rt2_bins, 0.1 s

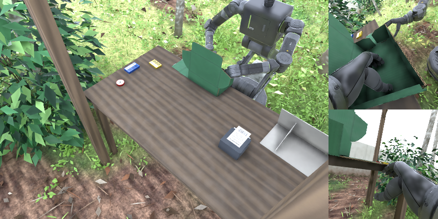R 507 -256 743, 83 13 -54, 54 -42 73, 72, tips 15 3 125, 21 90 125, 4 91 125, -13 91 122, -27 93 108. L 593 50 818, -15 -3 -99, -8 100 -2, 73, tips 15 -2 124, 21 -89 125, 4 -91 125, -12 -91 122, -28 -93 108. Base. Camera 1619 612 1898, -44 -46 -77, -72 70 -1

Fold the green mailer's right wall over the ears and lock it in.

0 129 128 128 128 128 128 63 128 128 128 128 128 128 128 128 128 128 128 128 128 128 128 128 128 128 128 128 128 102 128 129 128 128 127 128 128 128 128 128 128 128 128 128 128 128 128 128
